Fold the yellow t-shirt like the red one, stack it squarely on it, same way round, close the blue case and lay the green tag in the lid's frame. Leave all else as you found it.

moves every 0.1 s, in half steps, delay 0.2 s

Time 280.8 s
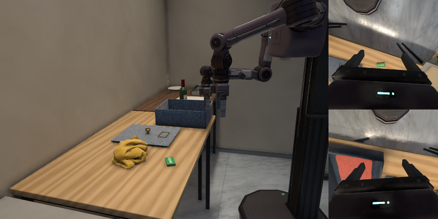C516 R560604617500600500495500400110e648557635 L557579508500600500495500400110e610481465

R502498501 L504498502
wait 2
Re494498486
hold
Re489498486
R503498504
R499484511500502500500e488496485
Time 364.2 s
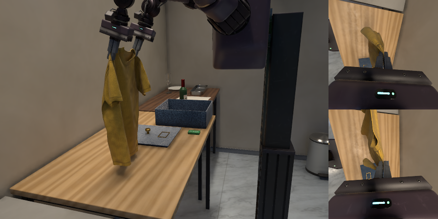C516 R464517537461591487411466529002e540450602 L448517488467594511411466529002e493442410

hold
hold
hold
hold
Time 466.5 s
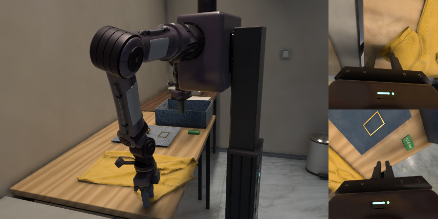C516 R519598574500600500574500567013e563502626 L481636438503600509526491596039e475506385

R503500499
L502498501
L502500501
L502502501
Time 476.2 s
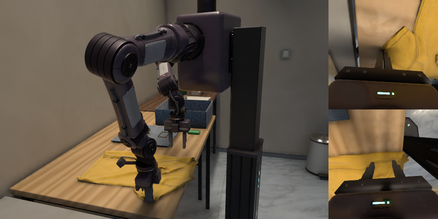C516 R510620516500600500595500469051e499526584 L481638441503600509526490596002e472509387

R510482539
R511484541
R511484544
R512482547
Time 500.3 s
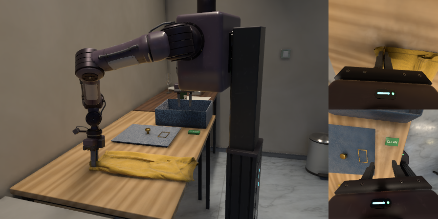C516 R525593593500600500599500486051e588503621 L415635504494598483525518595004e437519461

L503500504
L504498502
hold
L501498498
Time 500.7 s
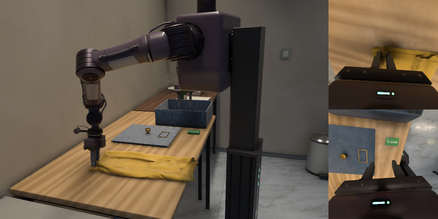C516 R525593593500600500599500486051e588503621 L416635505494598483525518595016e437519462

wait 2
L504500506503500499500
L504500513508500497500
L507500517511500496500
L507500517511500496500
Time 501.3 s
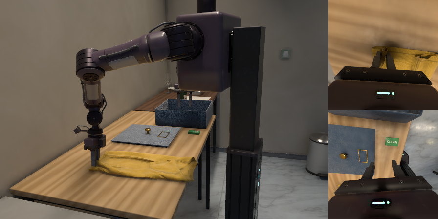C516 R525593593500600500599500486051e588503621 L416635507495599485525516595016e437519462

L507500517511502496500
L507500517513502496500
L509500518513500496500
L507494517513500497500
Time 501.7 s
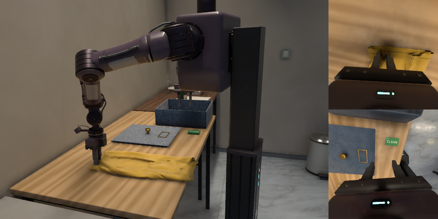C516 R525593593500600500599500486051e588503621 L417636511498600493526508596016e437519460

L507472513508500497500
L509448509503498499500
L508436502500490500500
L507434495500484500500
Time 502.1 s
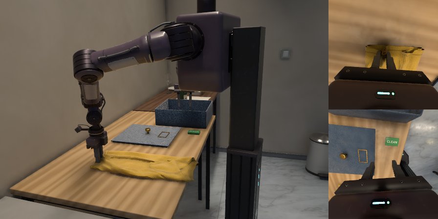C516 R524593593500600500599500486051e588503621 L419632514500600500526500597016e436517456

L505436485500476500500
L502438479501470498500
L500442473501470498500
L499442466498472499500e500472464
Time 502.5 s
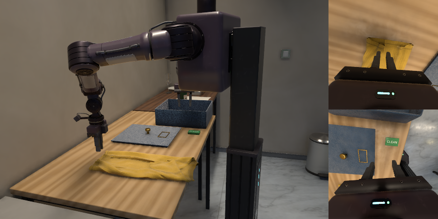C516 R525593593500600500599500486051e588503621 L420617513500600500511500599016e435510449

Re492494503 L498444463498474499500e500470464
L498448463500476500500
L497454462500478500500
L498464463500482500500
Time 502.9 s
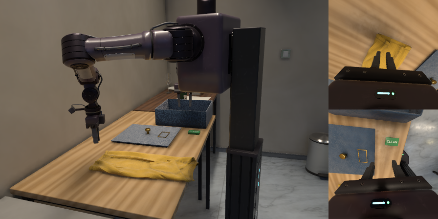C516 R524593593500600500599500486051e588502621 L419605506500600500490500600016e435504439

L499476479500490500500
hold
hold
hold
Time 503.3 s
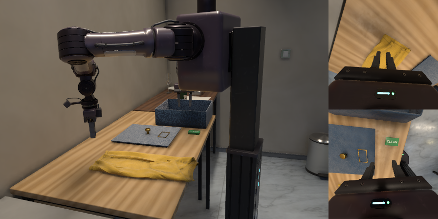C516 R525593592500600500599500486051e588503621 L419598501500600500479500598016e436502434

L513506491500492500534
L529512483500484500500
L535514480500482500500
L535516480500480500500
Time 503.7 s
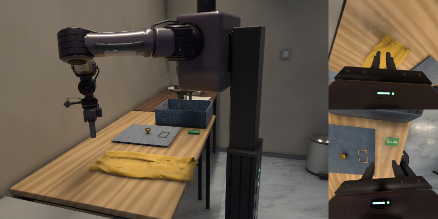C516 R524593593500600500599500486051e588503621 L421600500500600500475500597016e437503432

L539518481501478498500
L539520480500476500500
L540522478500474500500
L540522478500474500500
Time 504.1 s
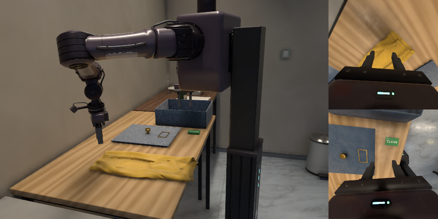C516 R525593592500600500599500486051e588503621 L429603496500600500460500592050e438506428

L539524480500472500500e505512485
L541526481500470500500e505512491
L539526480500470500500e505514489
L537526481500470500500e505514489
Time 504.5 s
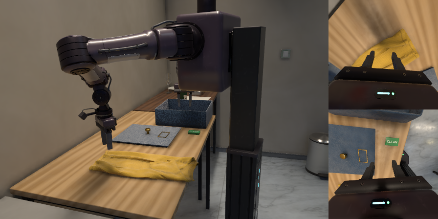C516 R525593592500600500599500486051e588503621 L437609492500600500442500581050e440509424

L536528482500470500500
L535528484500470500500
L530528486500468500500
L527528487500468500500
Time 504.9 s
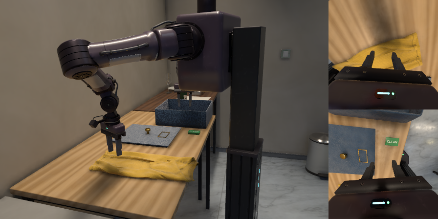C516 R524593592500600500599500486051e588503621 L445615488500600500424500565050e441513422

L526530489500470500500
L523528489501470498500
L518528491500470500500
L514528494500474500500
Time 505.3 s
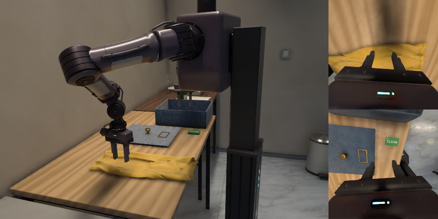C516 R524593592500600500599500486051e588503621 L451622485500600499411500546050e442517421

L512526495500484500500
L511526496
L511524496
L509524496
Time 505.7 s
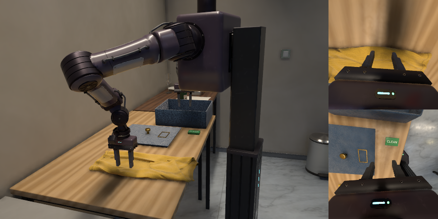C516 R524593592500600500599500486051e588503621 L454628484500600499405501530050e443521421

L506522496
L505520498e497506510
L504518500e495504509
L502516501
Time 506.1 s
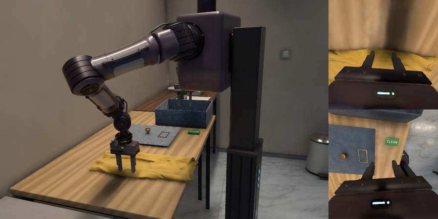C516 R524593592500600500599500486051e588503621 L455633484501600499405501531050e443523423

L503510499
hold
hold
L503498504502500501500
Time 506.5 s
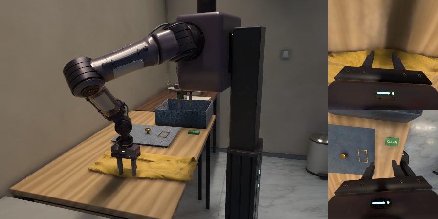C516 R524593592500600500599500486051e588503621 L456636484500600499405501531050e443524424

L504498509
L505500512
L504500511
L504498511
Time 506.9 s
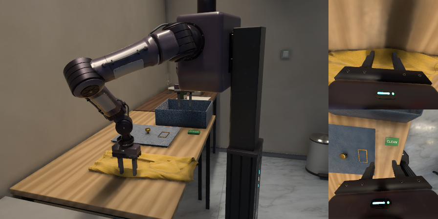C516 R524593592500600500599500486051e588503621 L456636486500600500405500531050e443525425

L504498509
L504500509
L504500509
L504500509
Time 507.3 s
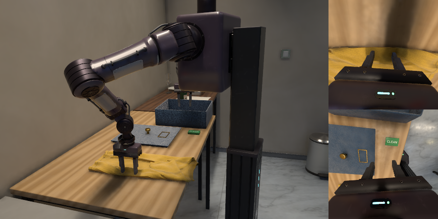C516 R524593592500600500599500486051e588503621 L457636488500600500405500531050e442525427

L504498509
L505498507
L505500507
L504500506
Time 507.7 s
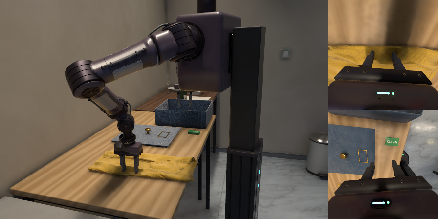C516 R524593593500600500599500486051e588503621 L458636490500600500405500531050e441526429

L503498508
L504498506
L504500506
L504500506
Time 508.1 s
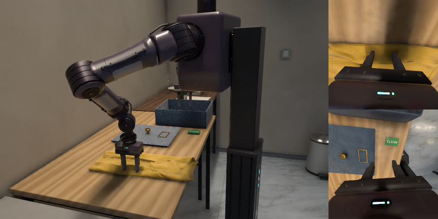C516 R524593593500600500599500486051e588503621 L458636492500600500405500531050e441527431

L504500506
L504498504
L504498504
L503500504
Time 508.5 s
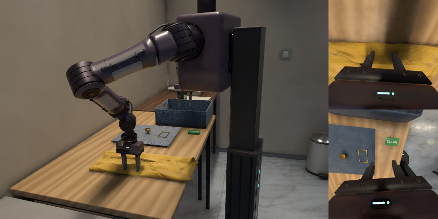C516 R524593593500600500599500486051e588503621 L459636494500600500405500531050e441527433

L503500504
L503500504
L503500504502500501500
L503498504
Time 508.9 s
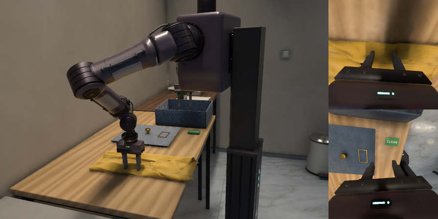C516 R525593593500600500599500486051e588503621 L459636495500600500405500531050e441528434

L503498504
hold
L502500501
L502498501
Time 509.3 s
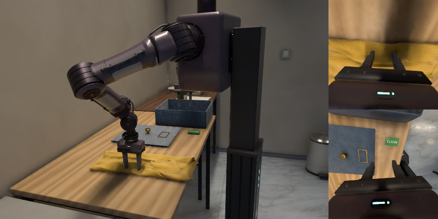C516 R525593593500600500599500486051e588503621 L459636496500600501405500531050e441528434

L502496501
L502492501
L502490501
L502484501
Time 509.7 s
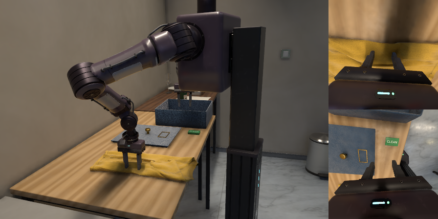C516 R524593593500600500599500486051e588503621 L460635497500600501405500531050e441528435

L502480501
L502478501
L502478501e495486502
L503476499e496486504
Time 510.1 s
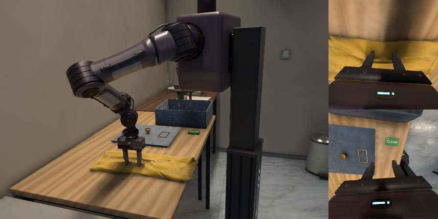C516 R525593593500600500599500486051e588503621 L460632497500600501405500531050e440526434

L503478499e496488503
L498478499
L498480499
L496482498
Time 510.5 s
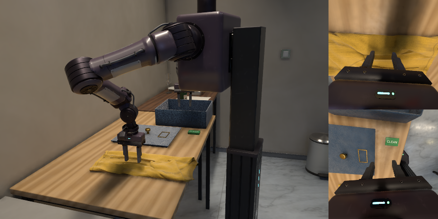C516 R525593593500600500599500486051e588503621 L460627498500600501405499531050e439523434

L492480498
L487480498
L483480498
L480480499
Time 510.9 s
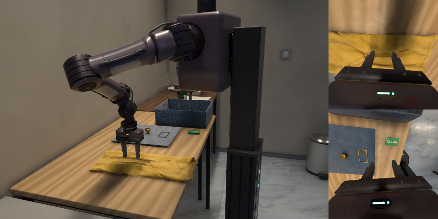C516 R525593593500600500599500486051e588503621 L458622498500600501405500531050e439521433

L478480500
L474480498
L471480499
L469480500
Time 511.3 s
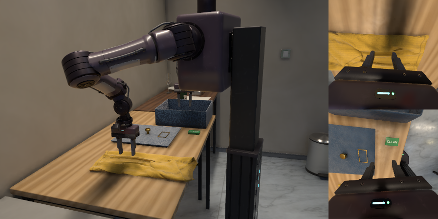C516 R524593593500600500599500486051e588503621 L453618498500600501405500531050e439519431

L467480499
L464480500
L462478501
L458478499
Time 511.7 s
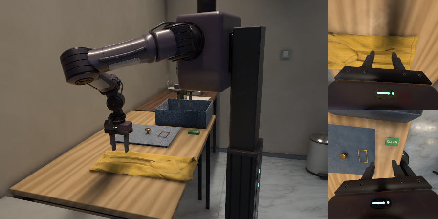C516 R524593592500600500599500486051e588503621 L445614498500600501405500531050e439516430

L456480498
L456480498
L453478499
L451476500e495484509
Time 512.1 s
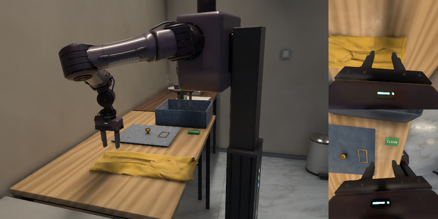C516 R524593592500600500599500486051e588503621 L435610498500600501405500531050e438513429

L455480500e495484509
L474488498e496488507
L492494498e498494504
L501498498e499500502
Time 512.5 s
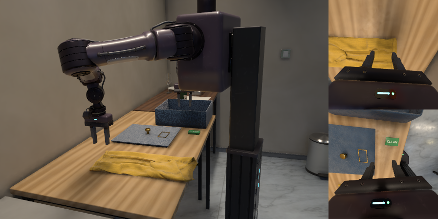C516 R524593593500600500599500486051e588503621 L426606498500600501405500531050e438510430

Le500502500
hold
hold
hold
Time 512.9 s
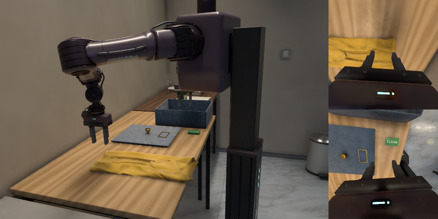C516 R524593592500600500599500486051e588503621 L426606498500600501405500531050e438510430

L501500503 B500500502
L501498507500502500500 B500500504
L503498513500504500500 B500500507
L503498517500504500500 B500500511
L504500522500506500500 B500501514
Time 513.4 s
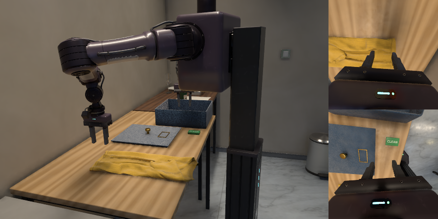C516 R524593592500600500599500487051e587503622 L426606499500600501405500531050e438510430

L504500527500506500500 B500501515
L505498530500506500500 B500501517
L504498531500508500500 B500501520
L504500536500510500500 B500501521
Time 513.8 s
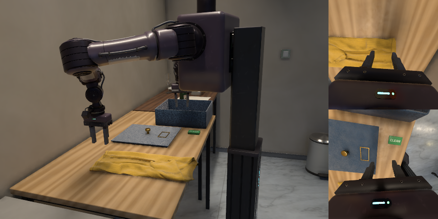C516 R519593591500600500600500491051e580503623 L426606499500600500405500531050e439511431

L504500536502508501500 B501500521
L505498538502508501500 B501500522
L505498538500510500500 B500501523
L506500537500510500500 B500501522
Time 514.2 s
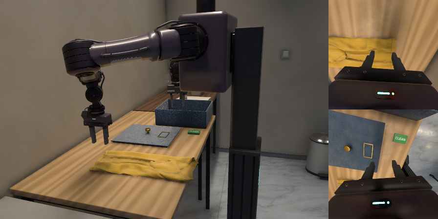C516 R513593588500600500600500498051e571503625 L426606499500600501405500531050e441511431

L505498534500508500500 B500501521
L505498534500506500500 B500501520
L504498531502506501500 B500501518
L505500525502506501500 B500501516
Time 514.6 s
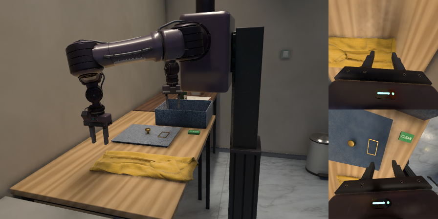C516 R506593585500600500600500505051e562503625 L426606499500600500405500531050e444512431

L503500521500506500500 B500501514
L503498517500506500500 B500500512
L503498513 B500500509
L503498508 B500500506
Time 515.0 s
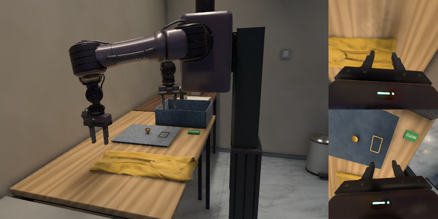C516 R502593583500600500600500509051e556503625 L426606498500600501405500531050e446512431

hold
L503498499
hold
L503500499500502500500
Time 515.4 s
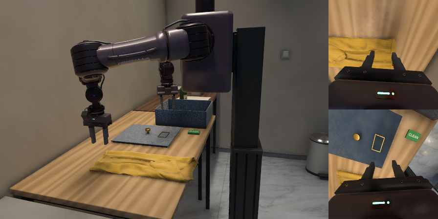C516 R500593582500600500599500511051e555503625 L426606498500600501405500530050e446512431

L502500496
hold
hold
hold
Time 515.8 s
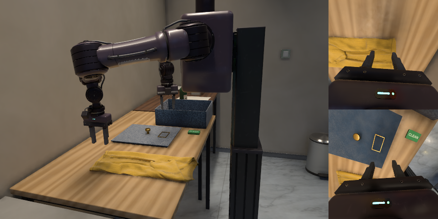C516 R500593582500600500599500511051e555503625 L426606498500600501405500531050e446513431

R488502489500502500495 L498500499500500500495
R471506481500504500500 L497502501
R462510478500506500500 L496506500
R459510475500506500500 L494506499
R456510471500506500500 L495504502
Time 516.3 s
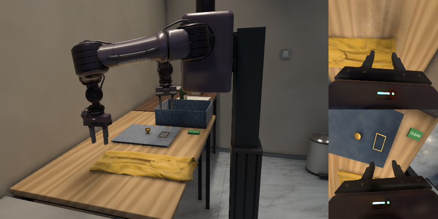C516 R496595580500600500600500509046e545500626 L426606499500600500405500531049e446513432

R455512470499508502500 L495504502
R452512471499508502500 L495504502
R449512468500508500500 L495504502
R446514466500508500500 L492506503
